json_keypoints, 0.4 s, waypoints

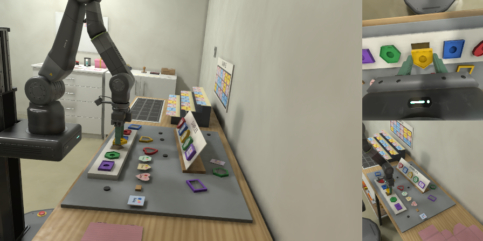R 393 -97 70, 0 0 -100, -1 100 0, 49. Base. Camera 597 -1148 487, 3 96 -29, 99 0 10
{"arm": {"points": [392.5, -96.9, 189.8, 393.2, -131.2, 69.7, 392.7, -61.9, 69.9]}, "base": [0.0, 0.0, 0.000]}

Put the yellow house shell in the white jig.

{"arm": {"points": [383.2, -101.8, 182.7, 383.7, -133.7, 62.6, 383.8, -69.2, 62.8]}, "base": [0.0, -0.2, 0.000]}
